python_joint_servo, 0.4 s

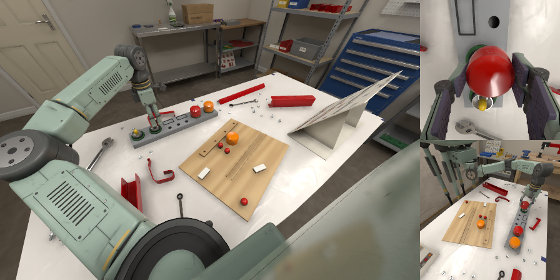R joints -37 102 80 84 79 102 38, 782 -59 106, -1 0 -100, -100 -5 1, 55. Torso joints 578. Base. Head -29 48. Camera 225 -38 506, 59 -32 -74, -48 -88 0
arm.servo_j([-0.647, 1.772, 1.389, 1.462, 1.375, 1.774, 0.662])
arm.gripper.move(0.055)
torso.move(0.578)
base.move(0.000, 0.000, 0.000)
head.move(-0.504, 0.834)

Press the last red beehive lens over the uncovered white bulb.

arm.servo_j([-0.654, 1.742, 1.423, 1.444, 1.415, 1.740, 0.701])
arm.gripper.move(0.046)
head.move(-0.502, 0.833)
